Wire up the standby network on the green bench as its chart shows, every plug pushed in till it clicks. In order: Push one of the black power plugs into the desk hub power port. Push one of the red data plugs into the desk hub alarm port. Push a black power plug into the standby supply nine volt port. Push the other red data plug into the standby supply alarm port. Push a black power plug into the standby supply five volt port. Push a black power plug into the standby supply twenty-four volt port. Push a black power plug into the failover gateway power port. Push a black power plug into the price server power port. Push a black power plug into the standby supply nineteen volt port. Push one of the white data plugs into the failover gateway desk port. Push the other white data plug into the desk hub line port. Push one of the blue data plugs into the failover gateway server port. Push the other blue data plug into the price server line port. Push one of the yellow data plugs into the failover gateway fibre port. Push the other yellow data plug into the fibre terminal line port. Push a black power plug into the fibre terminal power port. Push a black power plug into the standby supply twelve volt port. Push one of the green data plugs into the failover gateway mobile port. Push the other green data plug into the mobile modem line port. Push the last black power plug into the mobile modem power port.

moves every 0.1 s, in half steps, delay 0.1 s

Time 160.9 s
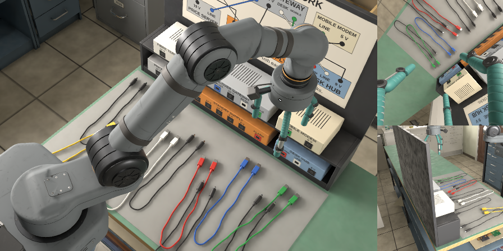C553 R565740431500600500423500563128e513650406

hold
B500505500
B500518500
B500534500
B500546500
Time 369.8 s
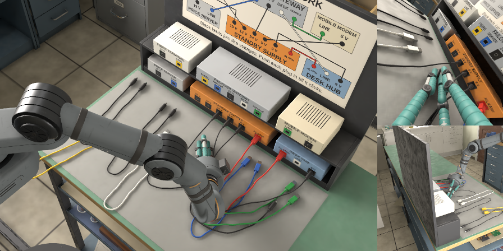C553 R522807469500534594499406534014e496729403

R498452499
R499470502
hold
hold
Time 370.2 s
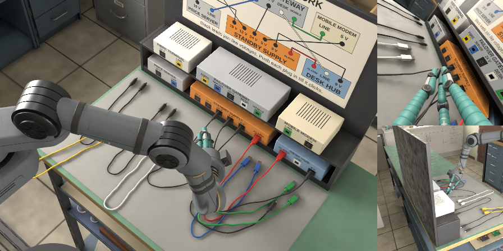C553 R522798470499535594499406535014e498718404

hold
hold
hold
hold
hold
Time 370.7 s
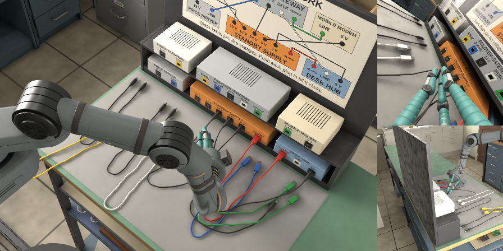C553 R522798469499535594499406535014e498718404

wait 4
R502488501500508500500
R505474504500518500500
R507462508500526500500
R508458510502530501500
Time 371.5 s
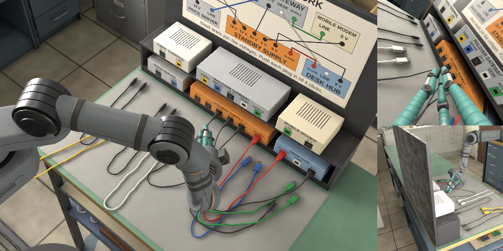C553 R523794470508535593502406535014e498714404

R510456511502532501500
R510456511502532501500
R510454511502532501500
R509454509502534501500
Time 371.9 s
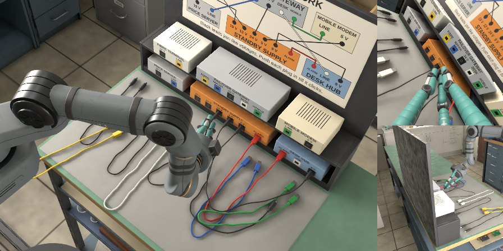C553 R526783472533534588512406532014e496699408

R509456509500534500500
R512460512500532500500
R515466516500530500500e491472549
R518474519501528498500e488480554
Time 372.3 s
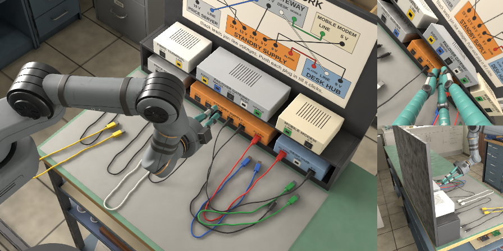C553 R528776474551535578519406529014e492691414

R524488524501518498500e494492552
R524498529
R518502519
R507502508
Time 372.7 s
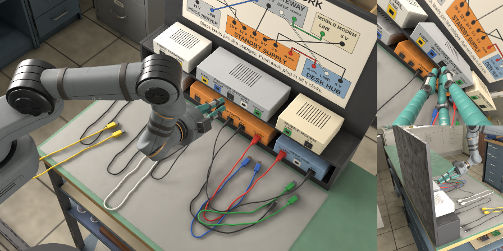C553 R533773480560534572522406527014e492688425

hold
hold
hold
R500500500
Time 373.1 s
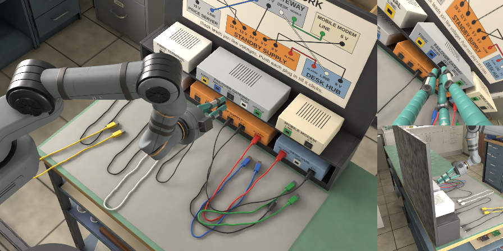C553 R533773480560534572521406527014e492689426

hold
hold
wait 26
R507498508
R515498516499502502500
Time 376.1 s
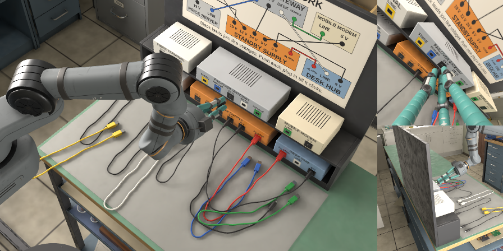C553 R533773480560534572522406527014e492689426

R514498517
R511498514
R508500510
R507500508
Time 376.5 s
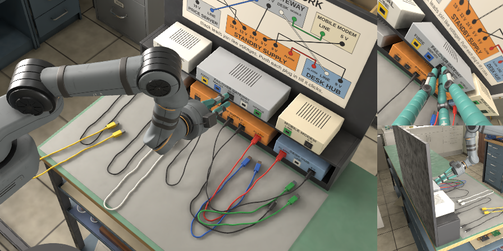C553 R536773483560535572522406527014e491687429

R507500510
R510500511
R513500515
R516500518
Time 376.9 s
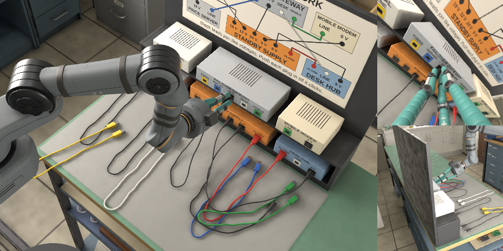C553 R537773484560536572523407527014e491687431

R518500519
R519500522
R514500517
hold
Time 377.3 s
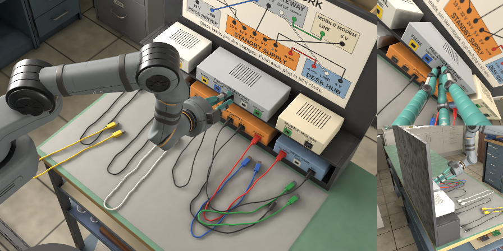C553 R538773485560537572524407528014e491687433

hold
hold
R508500510
R505500504
R500500500
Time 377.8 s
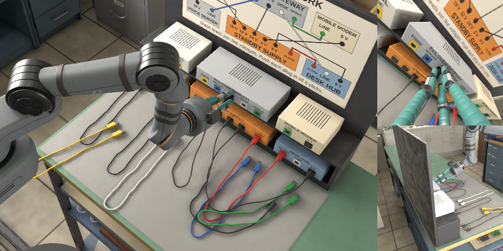C553 R538773485560536572523407528014e491687432

R497500497
hold
hold
hold
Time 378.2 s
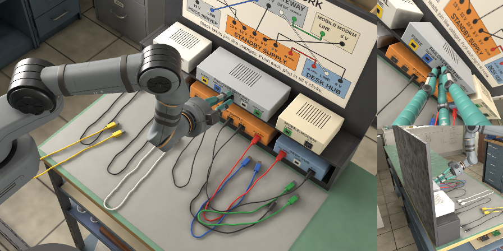C553 R538773485560535572522406527014e491688432

hold
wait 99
R497500497500500500511
hold
hold
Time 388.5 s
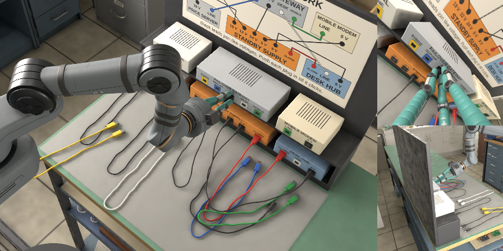C553 R537773485560535572522406527018e491688431

R499498497
hold
R491494487
R475484469
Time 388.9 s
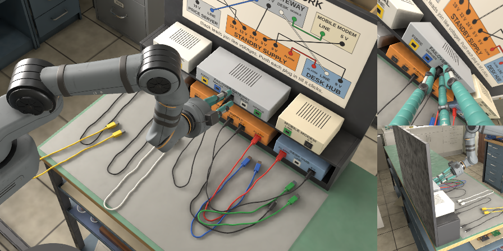C553 R536773484560535572522406527025e491687430

R457472450
R442462440500496500500
R426468464500494500500
R414486505502494501500
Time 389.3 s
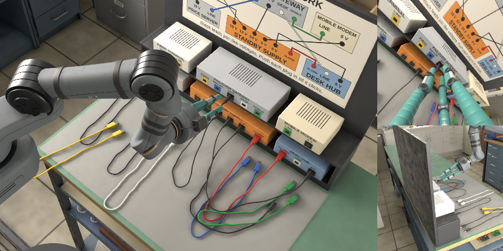C553 R527766474560536572522407528025e489682421

R407508539503492499500
R407524550501492498500e478544519
R415544542502494501500e461556517
R422562530502494501500e457574507
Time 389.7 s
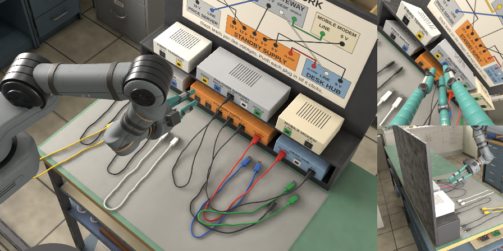C553 R505771482556535575521406528025e483689421

R434578520500492500500
R443588514500492500500
R451592511
R456590509499496502500
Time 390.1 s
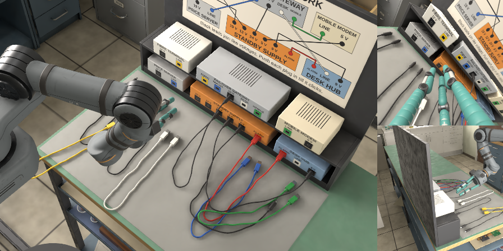C553 R494786485553533578519406528025e479705420

R465578508
R483562503
R496540500
R499518497497498501500
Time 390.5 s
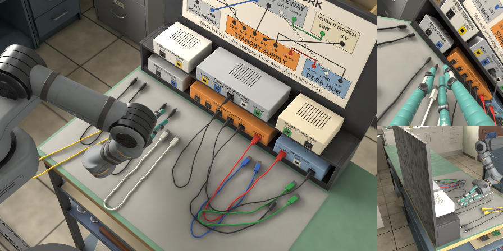C553 R488802487552533579518406528025e476725420

R498504499
R500500500499500502500
hold
hold
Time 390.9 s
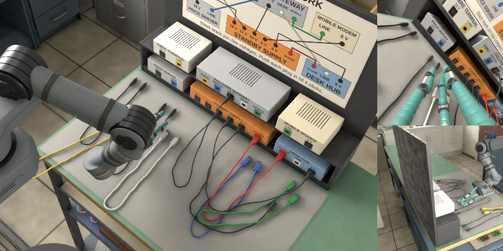C553 R487803487551534579519406528025e476725420

R502500501500500500503
R506500507
R509500515
R511500518
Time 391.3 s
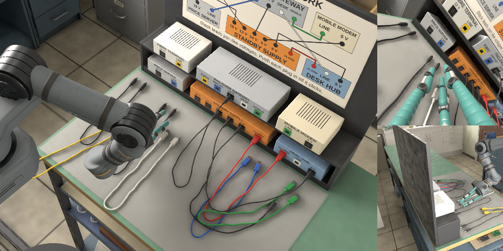C553 R489803488551534579519406528028e476724423

R511500518
R512500517
R511500518
R513500519
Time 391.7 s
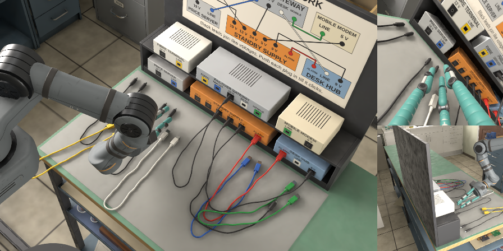C553 R491803492551534579519406528028e477723429

R513500519
R512500517
R511500518
R510504518
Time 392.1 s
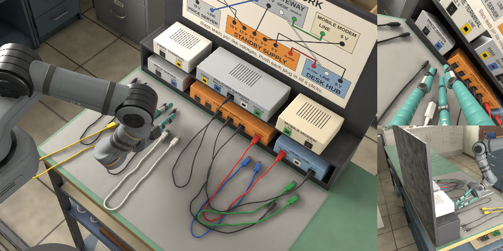C553 R494803495551534579519406528028e477722434

R510510516
R508514510
R506518507
R505520504
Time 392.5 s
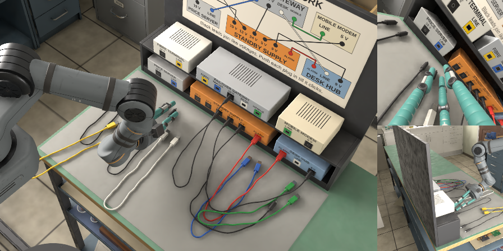C553 R496806499551534579519406528028e476724439

R503520503
R501518503
R500514500498502499472
R499516502
